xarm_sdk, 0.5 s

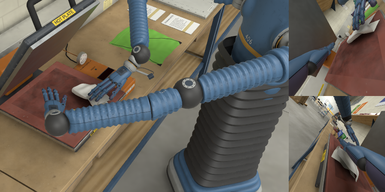R 737 31 967, 29 12 -95, 84 45 31, 31, tips 62 120 84, 27 161 111, 4 172 117, -18 163 112. L 1015 148 1003, 13 -39 -91, 7 92 -38, 31, tips 62 -120 84, 27 -160 112, 4 -173 118, -18 -162 112. Camera 1073 1242 2157, -27 -68 -68, -95 28 11
right.set_servo_cartesian([737.0, 31.4, 967.2, 162.2, 1.8, 117.7])
right.set_gripper_position(228)
right.move_thumb(62.3, 120.2, 83.8)
right.move_index(27.2, 160.6, 110.7)
right.move_middle(4.5, 172.1, 117.4)
right.move_ring(-18.5, 162.9, 112.1)
left.set_servo_cartesian([1014.6, 148.0, 1002.9, -157.4, 8.7, 179.1])
left.set_gripper_position(230)
left.move_thumb(62.1, -120.0, 83.7)
left.move_index(27.1, -160.4, 111.5)
left.move_middle(4.1, -172.5, 117.8)
left.move_ring(-18.0, -162.3, 112.3)

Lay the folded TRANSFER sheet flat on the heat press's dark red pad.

right.set_servo_cartesian([735.4, 36.4, 942.5, 161.9, 2.2, 117.3])
right.move_thumb(62.4, 120.5, 84.0)
right.move_index(27.1, 160.6, 111.3)
right.move_middle(4.6, 172.1, 117.9)
right.move_ring(-18.8, 162.5, 112.4)
left.set_servo_cartesian([1014.6, 148.2, 1002.9, -157.4, 8.7, 179.1])
left.set_gripper_position(229)
left.move_index(27.1, -160.5, 111.4)
left.move_middle(4.1, -172.4, 117.9)
left.move_ring(-17.9, -162.5, 112.9)
